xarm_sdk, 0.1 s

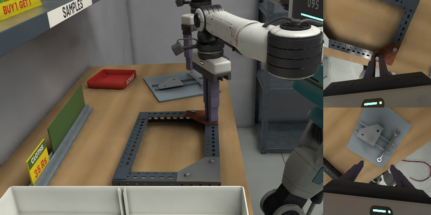R 347 -304 109, 0 0 -100, -89 -46 0, 102. L 410 -12 52, 0 0 -100, 14 -99 0, 12. Base. Camera 677 832 478, -14 -90 -41, -98 19 -7
right.set_servo_cartesian([347.5, -303.7, 108.9, 180.0, 0.0, -62.7])
right.set_gripper_position(677)
left.set_servo_cartesian([409.9, -12.5, 51.6, -179.9, 0.0, 8.1])
left.set_gripper_position(81)
base.move(0.0, 0.0, 0.0)

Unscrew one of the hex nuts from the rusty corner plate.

left.set_servo_cartesian([409.7, -12.4, 51.4, -179.9, 0.0, 34.6])
left.set_gripper_position(1)
